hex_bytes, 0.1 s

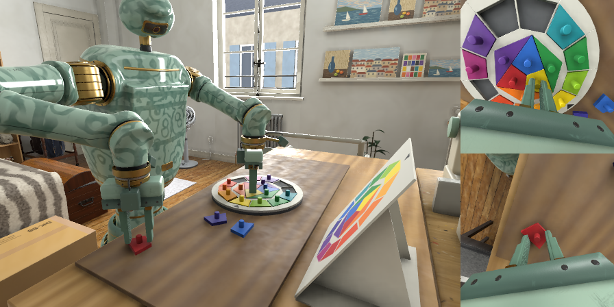R -190 310 503, 0 100 0, 99 0 14, 32. L 63 304 742, 0 100 0, -6 0 -100, 11. Base. Camera 1143, 0 26 96, 100 1 0

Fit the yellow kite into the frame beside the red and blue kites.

804802804800800800FFD8038047FD800800800B55800800800
